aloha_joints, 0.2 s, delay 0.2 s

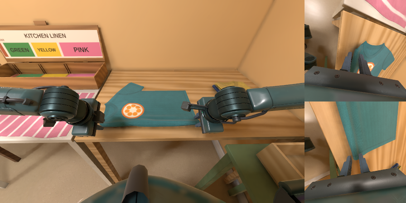R joints 114 60 -120 141 -118 74 0, 384 -220 41, 46 -5 -89, 89 -7 46, 22. L joints 115 49 -119 135 68 -68 -4, 405 164 45, 43 -4 -90, 90 -7 43, 22. Torso joints 246. Base. Head -6 41. Camera 113 -8 402, 75 -7 -66, -10 -100 0
[2.004, 0.858, -2.075, 2.350, 1.190, -1.179, -0.077, 0.20, 1.992, 1.056, -2.094, 2.466, -2.052, 1.294, -0.003, 0.20, 0.246, 0.000, 0.000, 0.000, -0.100, 0.721]

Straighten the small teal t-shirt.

[2.053, 0.836, -2.019, 2.233, 1.504, -1.232, -0.269, 0.25, 2.097, 1.066, -2.071, 2.370, -1.708, 1.319, -0.201, 0.25, 0.246, 0.000, 0.000, 0.000, -0.100, 0.722]
